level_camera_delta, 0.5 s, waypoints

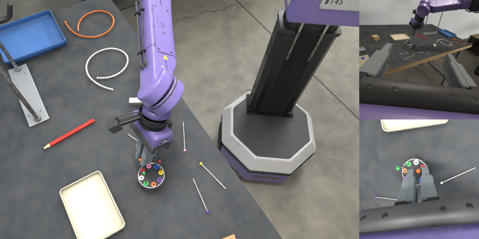R -81 678 298, -23 94 -26, -57 9 81, 13. L 468 511 282, -99 7 10, 10 1 100, 94. Camera 785, 1 86 51, 100 -1 0

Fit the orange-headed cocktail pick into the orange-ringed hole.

R500482500500500500487 L500500500
